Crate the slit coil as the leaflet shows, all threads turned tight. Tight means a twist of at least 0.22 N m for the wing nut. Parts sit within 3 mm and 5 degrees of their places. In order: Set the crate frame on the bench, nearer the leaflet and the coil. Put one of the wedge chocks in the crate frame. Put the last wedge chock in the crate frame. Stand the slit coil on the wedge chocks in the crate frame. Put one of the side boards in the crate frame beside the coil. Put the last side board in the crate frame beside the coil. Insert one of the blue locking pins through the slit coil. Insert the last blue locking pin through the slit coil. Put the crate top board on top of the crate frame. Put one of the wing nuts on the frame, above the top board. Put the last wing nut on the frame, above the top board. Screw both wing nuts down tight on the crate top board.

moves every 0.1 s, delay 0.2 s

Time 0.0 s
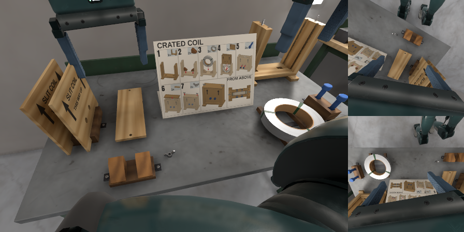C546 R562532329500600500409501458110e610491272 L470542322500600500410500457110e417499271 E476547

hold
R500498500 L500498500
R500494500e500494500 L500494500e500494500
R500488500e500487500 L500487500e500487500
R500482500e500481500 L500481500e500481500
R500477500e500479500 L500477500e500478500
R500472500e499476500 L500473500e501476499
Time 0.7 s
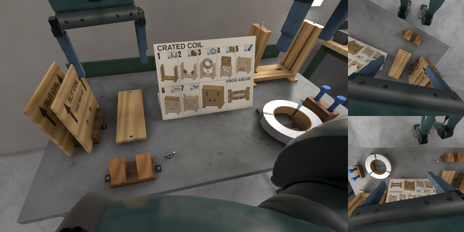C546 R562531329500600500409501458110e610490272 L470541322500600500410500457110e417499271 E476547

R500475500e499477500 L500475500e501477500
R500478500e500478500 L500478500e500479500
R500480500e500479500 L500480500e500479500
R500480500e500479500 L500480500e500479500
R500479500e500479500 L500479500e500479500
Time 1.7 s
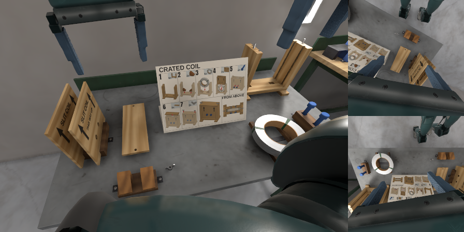C546 R562530329500600500409501458110e610490272 L470540322500600500410500457110e417499271 E476547

R500479500e500479500 L500479500e500480500
R500481500e500480500 L500481500e500480500
R500482500e501481500 L500483500e499481500
R500486500e502482501 L500486500e498482501
R500493500 L500492500e499489501
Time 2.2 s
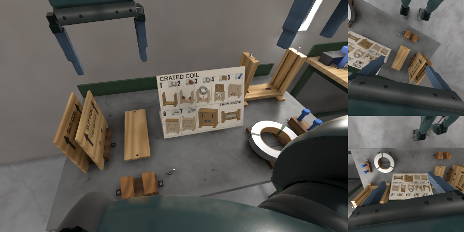C546 R562530329500600500409501458110e610490272 L470540322500600500410500457110e417499271 E476547

hold
hold
hold
hold
hold
hold
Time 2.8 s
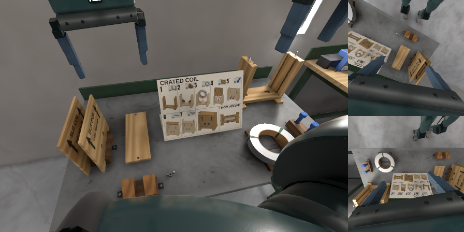C546 R562532329500600500409501458110e610491272 L470542322500600500410500457110e417499271 E476547

B500498499
B500495499
B501492498
B501489498
B501487497
B501485496
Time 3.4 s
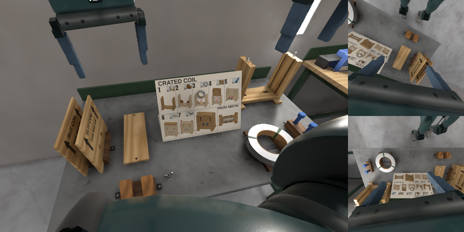C546 R562532329500600500409501458110e610491272 L470542322500600500410500457110e417499271 E476547

B501482496
B501480495
B501478495
B502476494
B502473494
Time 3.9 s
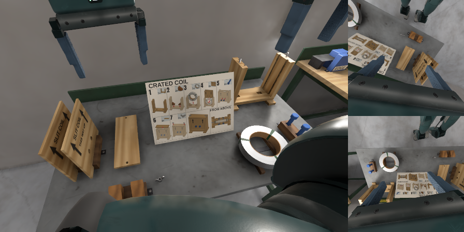C546 R562532329500600500409501458110e610491272 L470542322500600500410500457110e417499271 E476547

B502471493
B502469493
B502468492
B502467492
B502465492
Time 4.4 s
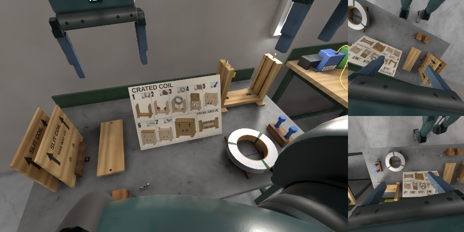C546 R562532329500600500409501458110e610491272 L470542322500600500410500457110e417499271 E476547

B502464491
B503463491
B503462491
B503460491
B502460490
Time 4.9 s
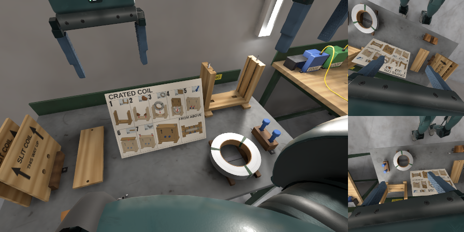C546 R562532329500600500409501458110e610491272 L470542322500600500410500457110e417499271 E476547

B502459490
B502460490
B503459491
B503459490
B503459490
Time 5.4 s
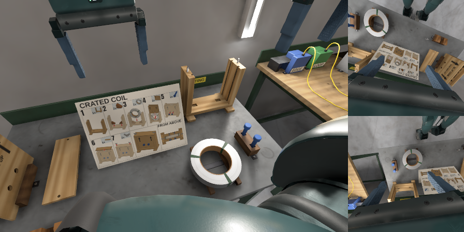C546 R562532329500600500409501458110e610491273 L470542322500600500410500457110e417499271 E476547

B502460490
B502461491
B502462491
B503462491
B503463491
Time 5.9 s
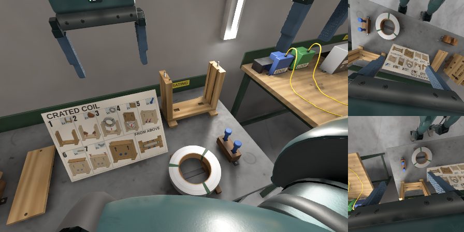C546 R562532329500600500409501458110e610491272 L470542322500600500410500457110e417499271 E476547

B502464492
B502466492
B502467492
B502469492
B502471493
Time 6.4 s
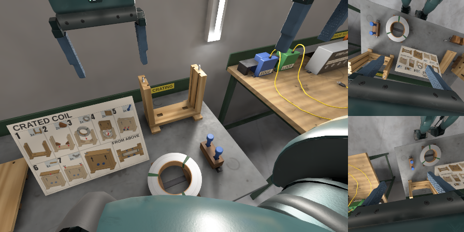C546 R562532329500600501409501458110e610491273 L470542322500600500410500457110e417499271 E476547

B502473494
B502475494
B501477494
B501479495
B501481496
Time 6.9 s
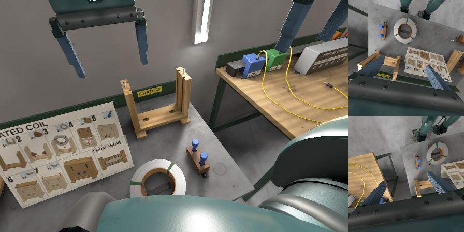C546 R562532329500600500409500458110e610491272 L470542322500600500410500457110e417499271 E476547

B501484496
B501486497
B501489497
B501491498
B501494498
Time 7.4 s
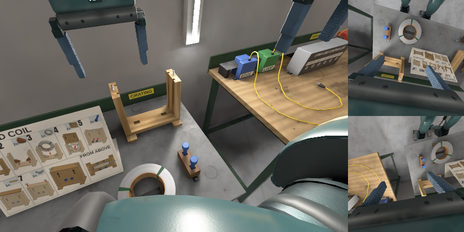C546 R562532329500600500409500458110e610491272 L470542322500600500410500457110e417499271 E476547

B500496499
hold
hold
hold
hold
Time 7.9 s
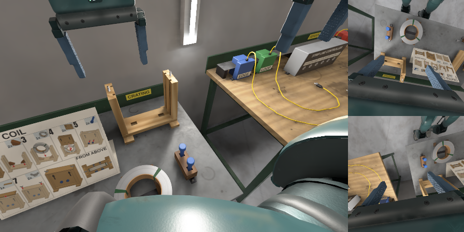C546 R562532329500600500409500458110e610491273 L470542322500600500410500457110e417499271 E476547

hold
hold
L495509505
L489520512500500500494
L482532518
L478538522501500501484
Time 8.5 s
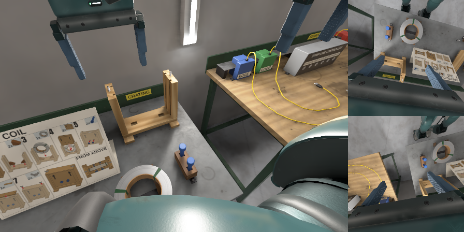C546 R562532329500600501409501458110e610491273 L468546325500600500410500457110e416502272 E476547

L476539525508500504500
L477537527516500507473
L476538529522501510500
L475539532526501511467
L475539535527501512500e493507499
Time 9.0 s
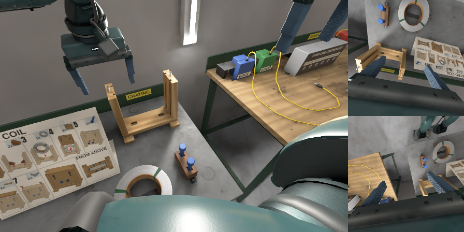C546 R562532329500600500409501458110e610491272 L456566338490598520410499457095e409510273 E476547

L478537537527500512478
L482533537526500511500
L485531535523501510500
L486531535515501506500
L487532534507500503500
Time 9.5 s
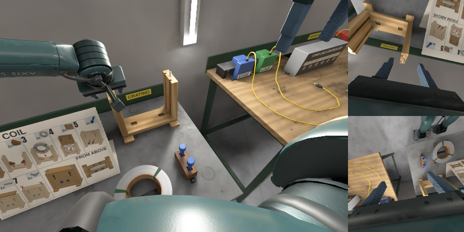C546 R562532329500600500409501458110e610491272 L444585357472574561409500458064e409517275 E476547

L489528528
L493520520
L497509511
hold
hold
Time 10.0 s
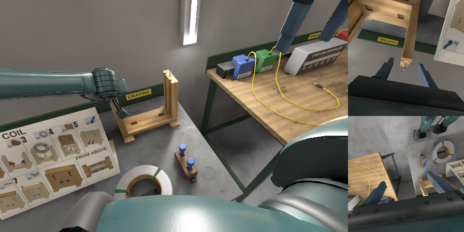C546 R562532329500600500409501458110e610491272 L439597370470570565409500458064e414528280 E476547

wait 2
R501501502
R503505505501501500500
R506510510502502500500e507510505
R509515515504503501500e510517508
R512520521505504501500e512522511
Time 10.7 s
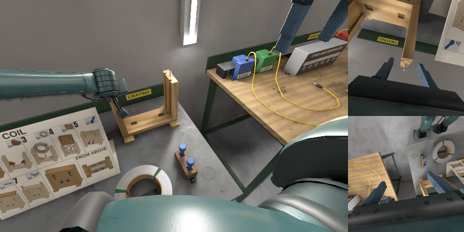C546 R564534331500600502409501460110e612493274 L439597370470570565409500458064e414528280 E476547

R513526525505505501500e513526514
R512531529506505501500e513530516
R510537531507505501500e512535518
R506541533508505501500e511540520
R501545535509504501500e509545522
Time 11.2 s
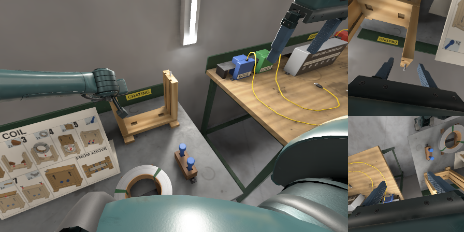C546 R570547343499599511406502467110e618507281 L439597370470570565409500458064e414528280 E476547

R495548536510503501500e505548524
R488549535511502501500e501551524
R479548534512501502500e496550525
R469546532512500503500e492551525
R461542528512498503500e486550524
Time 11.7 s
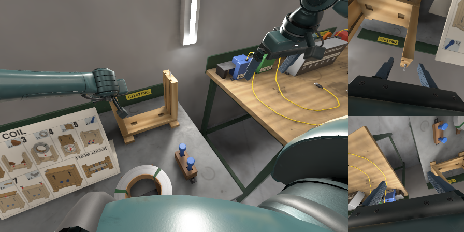C546 R568572362498596527404505474110e619533294 L439597370470570565409500458064e413528280 E476547

R454537525513497504500e482548522
R449531521514496505500e479543520
R445525516513495506500e477539518
R443518511513494506500e475536516
R444512507512494506500e474532514
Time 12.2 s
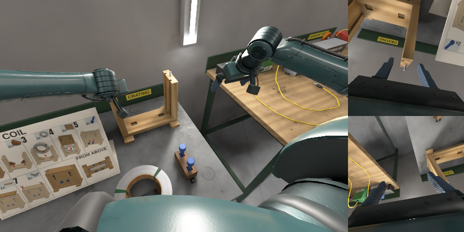C546 R542594376488586550405504470110e609558306 L439597370470570565409500458064e414528280 E476547

R447507504511494506500e475527512
R452503501510495506500e477522510
R459500499508496506500
R468498498506496505500
R477498498505497503500 L500500500
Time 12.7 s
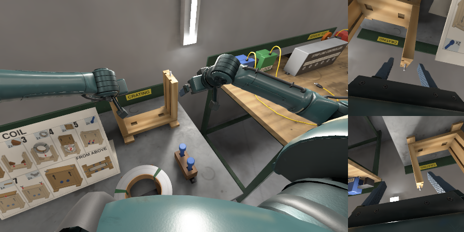C546 R518598378475574562408502462110e596572312 L439597370470570565409500458064e414528280 E476547

R487499498503498502500
hold
hold
hold
R495500512500500500490
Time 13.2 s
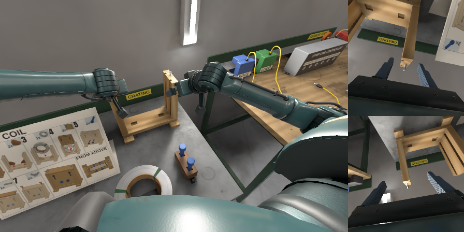C546 R509597377470570565409500458110e593575313 L439597370470570565409500458064e414528280 E476547

R489500524500500500460
R483500535500500500460
R481500540500500500466
R483499536
R488499526
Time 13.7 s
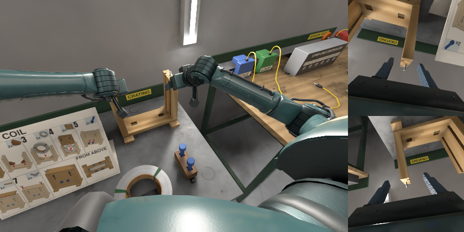C546 R503598391470570565409499458080e582577319 L439597370470570565409500458064e414528280 E476547

R494499513
R498500504
hold
hold
hold
hold
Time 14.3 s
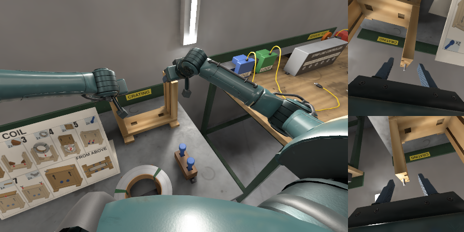C546 R500598398470570565409499458064e576577321 L439597370470570565409500458064e414528280 E476547

hold
R500507508500501499500 L496507508
R499515516 L492514515501500500500
R497521521500501499500 L490518520
R497521521500501499500 L489518521
R496519518 L491517518
R495516515 L493515515501499500500
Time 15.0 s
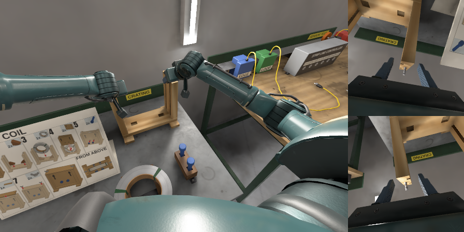C546 R499604404472570565409501460064e571578322 L436603377470569566409500458064e417535282 E476547

R494513512 L495513513
R495511511 L495511511
R497507507 L497507507
hold
hold
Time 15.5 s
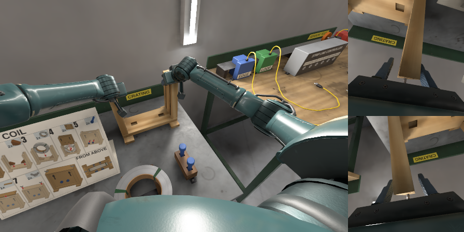C546 R497612412472570565408501460064e565579323 L432610384469569566410500457064e422543284 E476547

hold
R501500500500500500460 L500500500500500500460
R501500500500500500460 L500500500500500500460
R500500500500500500460 L500500500500500500460
R500500500500500500460 L500500500500500500460
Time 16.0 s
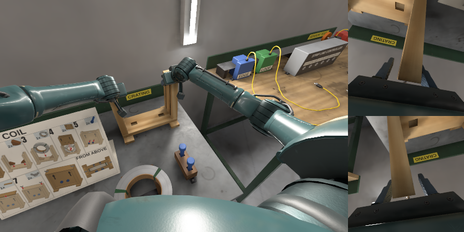C546 R497612412472570566408501460052e565579323 L432611384469569566410500457050e422543284 E476547

R500500500500500500460 L500500500500500500460
R500500500500500500466
hold
hold
hold
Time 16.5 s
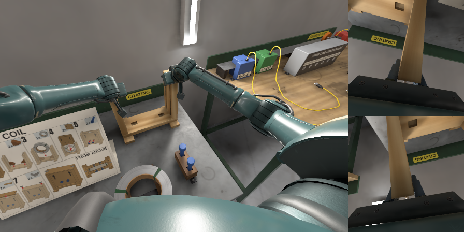C546 R496612412472570565408501460030e565579323 L433611384469569566410500457030e422543284 E476547

hold
R502491500e503494503 L500491500
R502481499e506491504 L501481498
R505471491 L504471490
R509467481 L507469480
R513468474 L511468473
R515469472 L512468472
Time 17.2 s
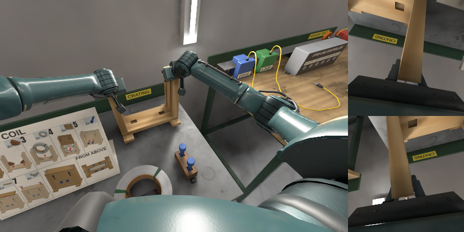C547 R498603407472571565408501460030e569576324 L435602380469569565410500457030e418535283 E476547

R515469472 L512468471
R515470471 L511469470
R515469471 L511469470
R516470472 L511469471
R516469473 L511469471
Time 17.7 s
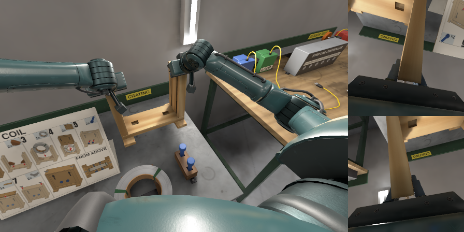C547 R505588392472571565408500460030e582573321 L442587365469569565410500457030e411520277 E476547

R516470472 L511469471
R516470472e520485495 L511469471e495475487
R516471473e518484496 L510470472e496476487
R514475478e514487496 L508475477e496482488
R511481484e510491497 L505481483e496487491
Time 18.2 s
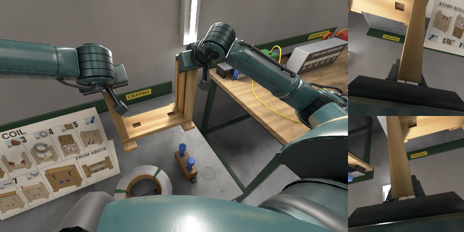C547 R512574377471571565408500460030e591566319 L449572350469569565410500457030e409508271 E476547

R507489493e506494498 L501488491e496493494
L498494496e497497496
R503497501 L497497499e497499497
Le496500498
R503497501
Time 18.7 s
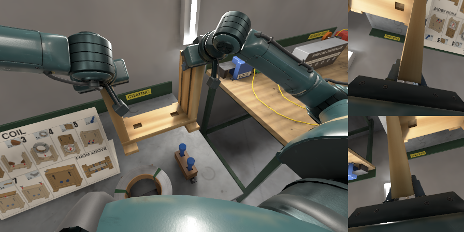C547 R514569373471570565408500460030e593564318 L451568345469569565410500457030e409505269 E476547

hold
B499500500
B492502500
B479506500
B463510500
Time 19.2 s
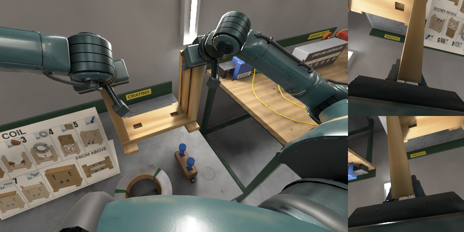C547 R514570372471571565408500460030e593564318 L451568345469569565410500457030e409505270 E476547

B451513500
B445514500
B445514500
B449513500
B458511500
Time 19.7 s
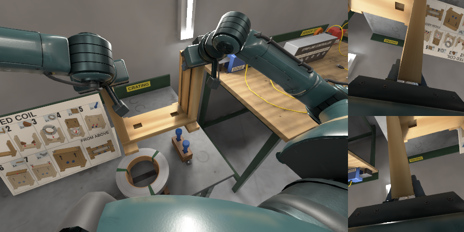C546 R514569373471570565408500460030e593564318 L451568345469569566410500457030e409505270 E476547

B471508500
B487504500
hold
hold
hold
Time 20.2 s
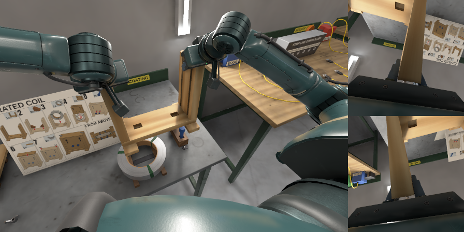C547 R514569372471571565408500460030e593564318 L451568345469569565410500457030e409505269 E476547

hold
hold
hold
hold
hold
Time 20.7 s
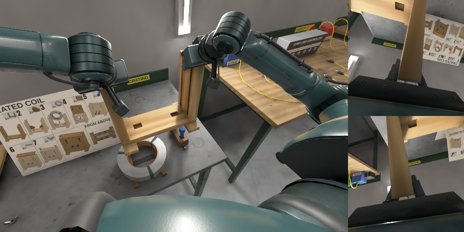C547 R514569373471570565408500460030e593564318 L451568345469569565410500457030e409505269 E476547

R489500493500500500500 L489500493500500500500
R477502487 L477502487
R466504482 L466504483
R462504481 L462505481
R461505479 L461506480
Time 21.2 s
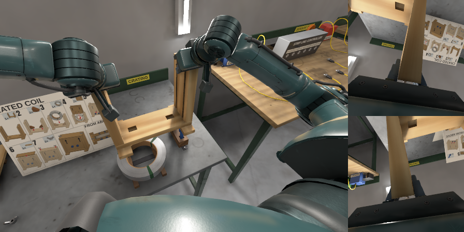C547 R505571368472571565408500460030e586568322 L443570341469569566409500458030e401505264 E476547

R461505479 L461505480
R460505479 L461505480
R460505479 L461506480e474505467
R460505479 L461506480e476506465
R460505479 L461506480e477508463
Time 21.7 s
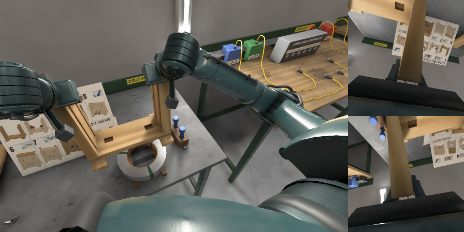C547 R484575358472571565408500461030e564573327 L421574331469569566409500458030e385509248 E476547

R460505479 L461505480e480510463
R460505478 L462506480499500500500e480518461
R460506478 L462506481e481523459
R460507478 L462508481e484526459
R461508479500499501500 L462509482e488526460
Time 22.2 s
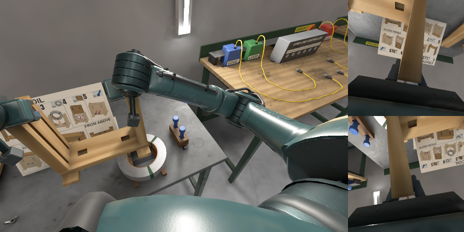C547 R463580347473571565408501461030e541575327 L399578320470569565409500458030e374517226 E476547

R461509479 L463510482500499500500e492521462
R461511479 L464512482e495521464
R462512478 L464513482e498520467
R462514478 L464515482500499500500e501517471
R464516479 L466517484
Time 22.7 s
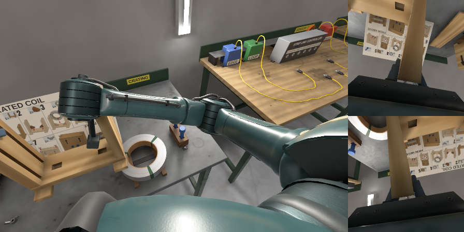C547 R442587337473571565408501461030e522576320 L378585310470569565409500459030e370530204 E476547

R472524482 L475525487500499500500
R482532486e492510487 L485532491
R493533492e503511492 L496533496e499509506
R500530495e508512495 L504530500
R503524496e508511497 L506525501
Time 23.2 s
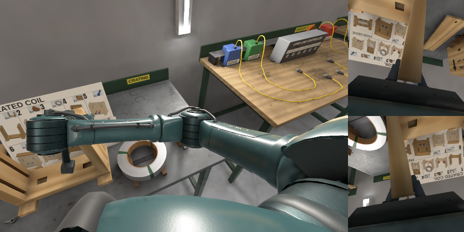C547 R430603331473570566408501461030e514580313 L366602303470569566409499459030e371537197 E476547

R501518496499499501500e506508497 L504518501
R500512496 L503512501
R500508497499499501500 L503509501e500505506
R500503497 Le501506504
L503500502
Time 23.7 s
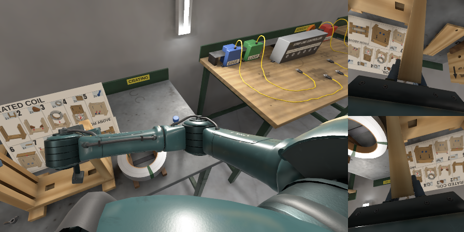C546 R431611330474571565408501462030e517584312 L367610303470569566409499459030e370539200 E476547

hold
hold
R499499498499499501530 L503500502500499500530
hold
R501499498
